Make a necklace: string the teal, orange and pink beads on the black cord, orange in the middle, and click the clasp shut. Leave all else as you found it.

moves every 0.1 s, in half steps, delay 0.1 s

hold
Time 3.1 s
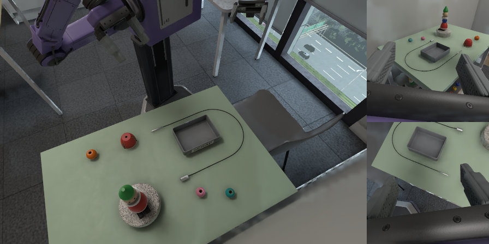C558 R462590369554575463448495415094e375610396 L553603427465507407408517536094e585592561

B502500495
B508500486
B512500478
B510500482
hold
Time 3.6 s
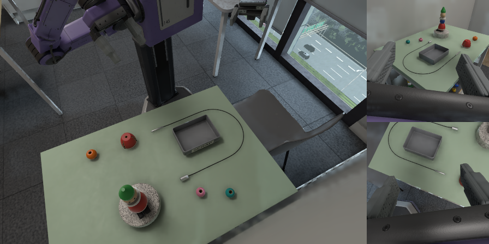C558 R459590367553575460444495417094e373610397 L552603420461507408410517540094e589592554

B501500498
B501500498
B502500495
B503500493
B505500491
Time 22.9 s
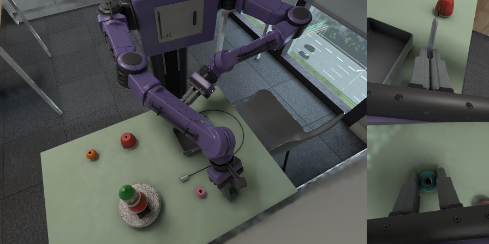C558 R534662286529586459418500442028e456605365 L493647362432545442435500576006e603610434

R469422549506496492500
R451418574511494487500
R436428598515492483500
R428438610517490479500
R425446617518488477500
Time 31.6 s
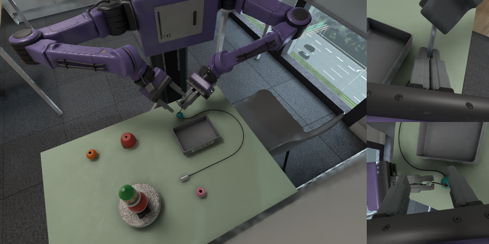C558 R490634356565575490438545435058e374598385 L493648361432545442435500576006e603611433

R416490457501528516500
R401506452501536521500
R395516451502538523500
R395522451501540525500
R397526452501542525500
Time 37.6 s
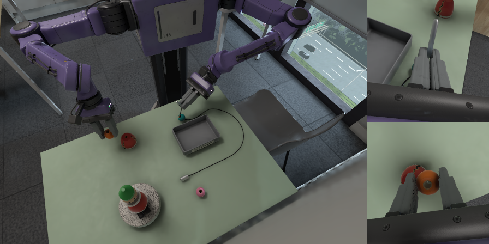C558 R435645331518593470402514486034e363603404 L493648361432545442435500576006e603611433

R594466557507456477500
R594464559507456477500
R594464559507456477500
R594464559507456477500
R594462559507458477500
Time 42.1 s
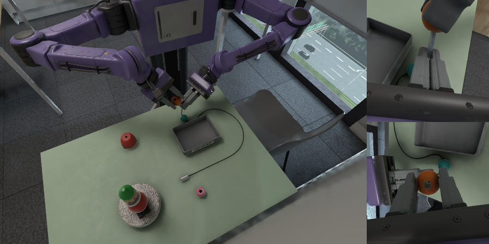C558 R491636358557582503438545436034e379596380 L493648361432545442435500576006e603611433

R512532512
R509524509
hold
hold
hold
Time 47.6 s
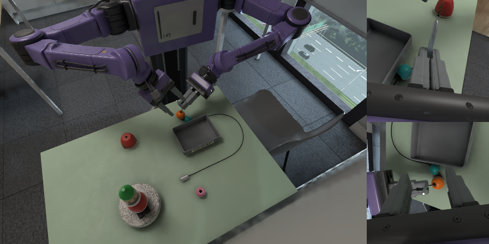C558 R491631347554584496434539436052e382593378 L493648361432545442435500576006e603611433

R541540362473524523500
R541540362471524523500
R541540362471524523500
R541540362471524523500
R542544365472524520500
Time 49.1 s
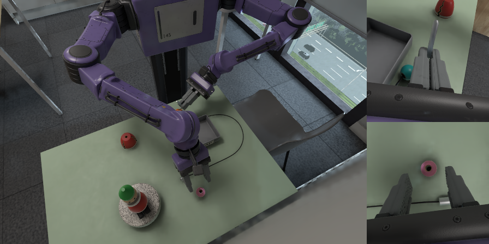C558 R508653291523587457412500452052e425594360 L493648361432545442435500576006e603610433

hold
hold
hold
hold
hold
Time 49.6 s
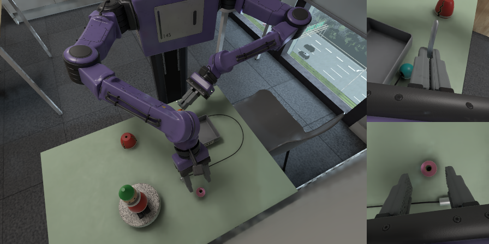C558 R508653291523587457412500452052e425595360 L493648361432545442435500576006e603610433

R505522489
R511542481
R512548479
R511538483 L500500500
R507528486
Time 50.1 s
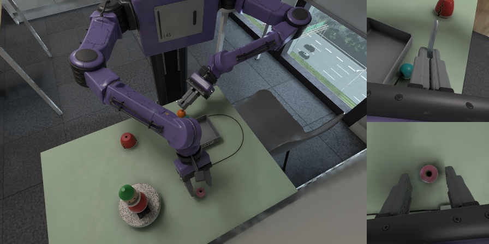C558 R509659289523587457412500452052e428597360 L493648361432545442435499576006e603610433

R505522489
R506518492
R504514493
hold
hold
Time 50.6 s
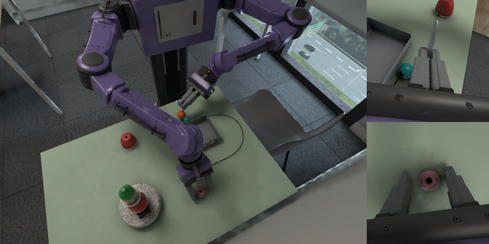C558 R510663287523587457412500452052e431600360 L493648361432545442435499576006e603610433

hold
hold
hold
hold
R500500500500500500460
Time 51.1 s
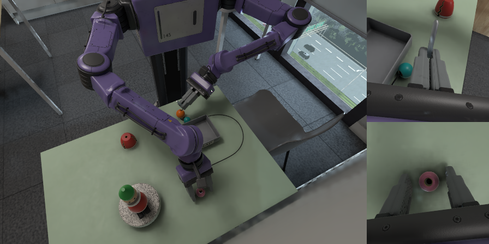C558 R510663287523587457412500452052e431600360 L493648361432545442435500576006e603610433

R500500500500500500460
R500500500500500500460
R500500500500500500490
R500500500500500500490
R500500500500500500490
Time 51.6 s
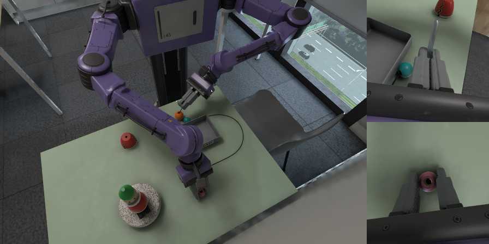C558 R510663286523587457412500452028e431600360 L493648361432545442435500576006e603610433

R498492504
R497470510
R493446523501498498500
R487422549505494494500
R477414578509490487500
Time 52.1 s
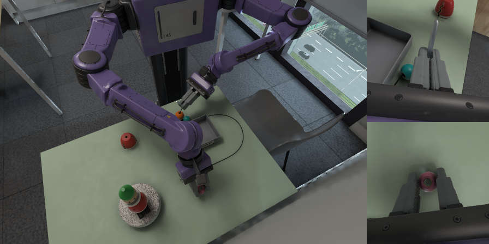C558 R510658289524587457413500451028e429598360 L493648361432545442435499576006e603610433

R471418604514484480500
R467428622519482474500
R464436632520478472500
R464438636521478470500e379510539
R464438636521476470500
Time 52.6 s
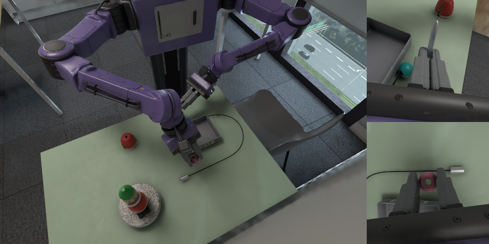C558 R504643310541586469420518443028e409593363 L493648361432545442435499576006e603610433

R464438636521478470500
R464442638521478470500
R465448634519480474500
R470464621514484480500
R475480601511488487500
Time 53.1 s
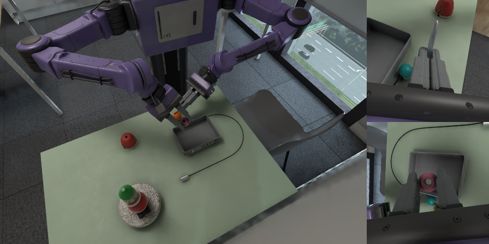C558 R497631337561578487434540436028e387595373 L493648361432545442435500576006e603610433

R482496578
R489502555
R493504532
R497502516
hold
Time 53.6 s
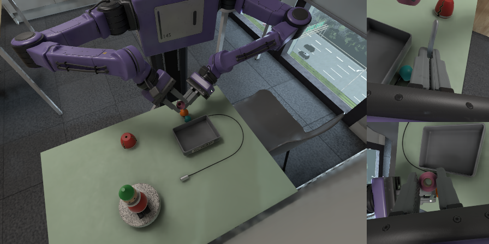C558 R494630350564576492438545435028e379597380 L493648361432545442435500576006e603610433

hold
hold
hold
hold
hold
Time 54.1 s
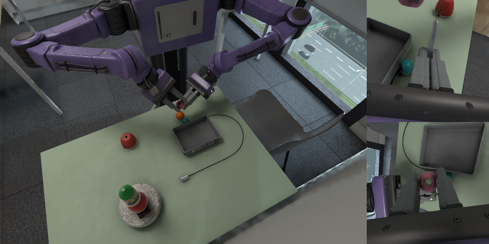C558 R494630350564576492439545435028e379597380 L493648361432545442435500576006e603611433

hold
hold
hold
hold
hold
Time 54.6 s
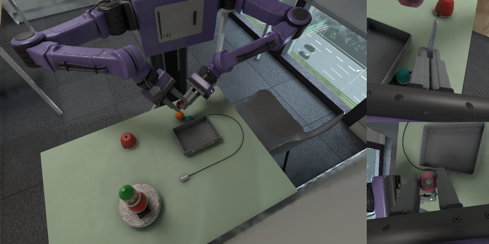C558 R494630350564576492439545435028e379597380 L493648361432545442435500576006e603611433

hold
hold
hold
hold
hold
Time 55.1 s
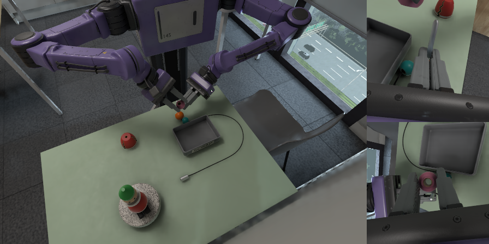C558 R494630350564576492439545435028e379597380 L493648361432545442435500576006e603611433

hold
hold
R490500515
R480500528
R473502536
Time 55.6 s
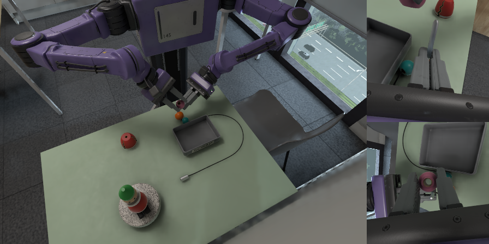C558 R494630351564576492439545435028e379597380 L493648361432545442435499576006e603611433

R473504533
R481506524
R490508515
R497510510
R503512508
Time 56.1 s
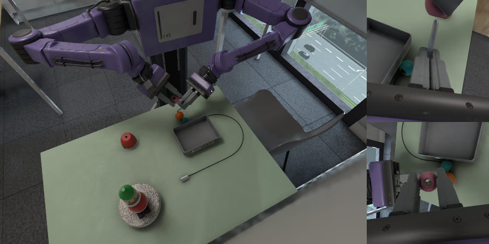C558 R490631357564576492439545435028e374598385 L493648361432545442435500576006e603610433

R505518507
R509522509
R511528510
R513532511
R513532511
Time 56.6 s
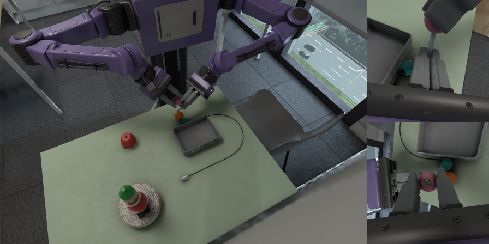C558 R491636358564576492438545435028e375598385 L493648361432545442435500576006e603611433

R512532512
R509522509
hold
R503504504
hold
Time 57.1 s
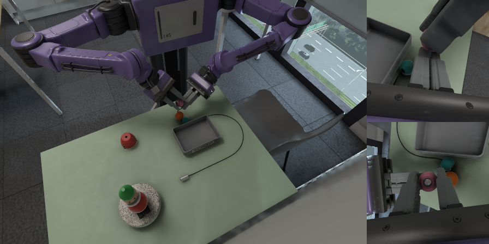C558 R493640360564576492438545435028e376599383 L493648361432545442435499576006e603611433

hold
hold
R499494497501500498510
R498488495
R495478488
R494472486
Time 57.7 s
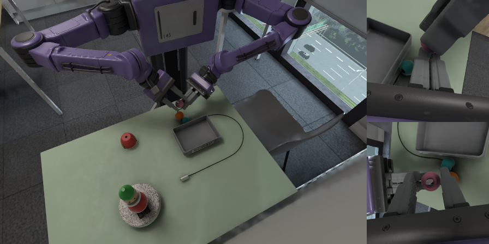C558 R493640360565576492439545435038e376599383 L493648361432545442435500576006e603610433

R495476488
hold
hold
hold
hold
R500500500500500500462
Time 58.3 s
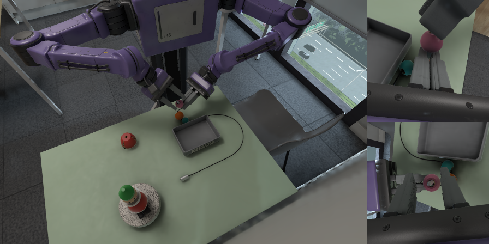C558 R492636358565576492439546435038e375598384 L493648361432545442435500576006e603611433

hold
hold
hold
hold
R500500500500500500500
hold
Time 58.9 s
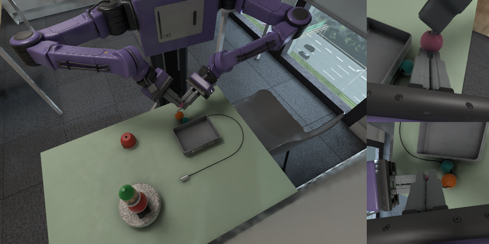C558 R492636358565576492439545435005e375598384 L493648361432545442435500576006e603610433

hold
L500500500500500500538
hold
hold
hold
L500498500
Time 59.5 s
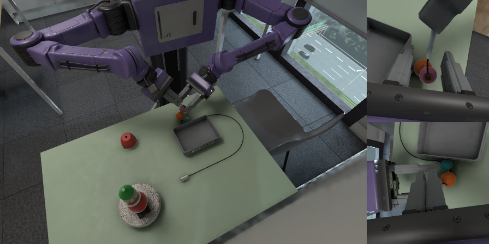C558 R492636358565576492439545435006e375598384 L493648361432545442435500576044e603610433

L498490499
L496482498
L496482498
L496488498
hold
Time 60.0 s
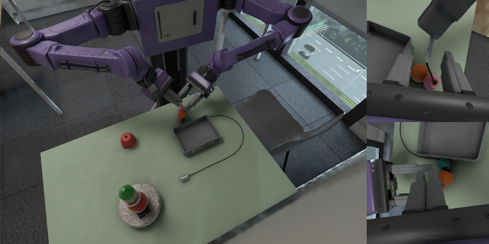C558 R492636358565576492439545435006e375598384 L492646361432545442435499576044e603609433

hold
hold
hold
L500500500500500500460
L500500500500500500460
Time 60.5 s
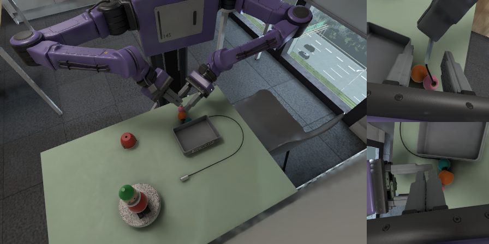C558 R492636358565576492439545435006e375598384 L492645361432545442435500576041e602609433

L500500500500500500474
hold
hold
hold
R502500501500500500534
hold
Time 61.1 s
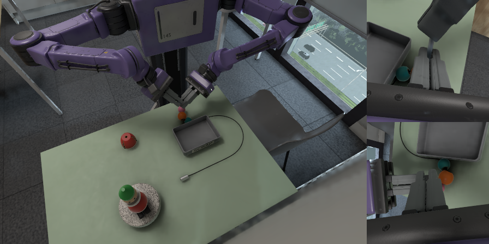C558 R492636358565576492439545435006e375598384 L492645361432545442435499576006e602609433

hold
hold
R499498502
R498496499
R495488496
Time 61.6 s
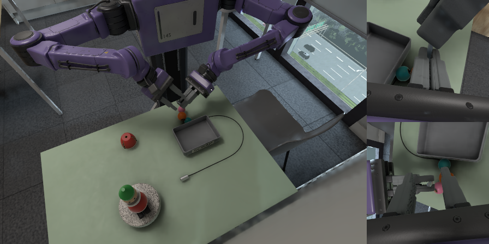C558 R492636358565576492439545435040e375598384 L492645361432545442435499576006e602609433

R489472486502502501500
R485460477503508504500
R489466463505520504500
R498482454507534508500
R505500449510544512500
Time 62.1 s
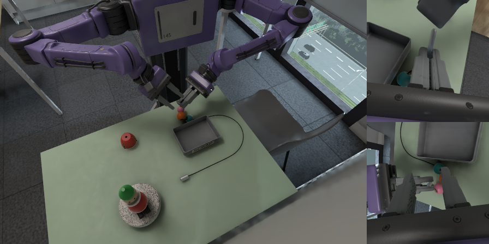C558 R490631355563577490436545438040e375597384 L492645361432545442435500576006e602609432

R508510448512548512500e536490467
R509514449512548512500e537496465
R509514451512548512500e539490466
R507514454512548512500e544488466
R506514456512550512500
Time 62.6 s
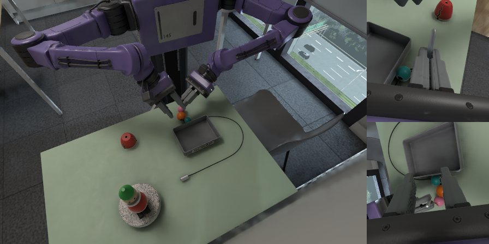C558 R491632344552583478417543465040e382595378 L492645361432545442435500576006e602609432

R506514456512550512500
R506514456510550512500
R506514456510548512500
R506514456512548512500
R507512459512548512500
